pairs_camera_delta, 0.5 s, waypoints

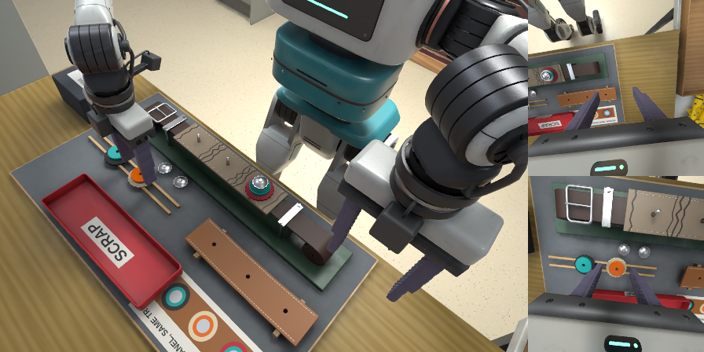R -247 -20 683, -7 60 80, 72 59 -38, 65. L 127 110 431, -8 60 80, 74 57 -36, 78. Base. Camera 602, 7 -60 -79

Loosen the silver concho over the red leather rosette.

R: position x=+25 y=-39 z=-60 rotation rx=-1.6 ry=+11.3 rz=+15.1 grip=-25 | L: position x=+0 y=+0 z=+0 | base forward=+0 left=+0 turn_left=+0.0
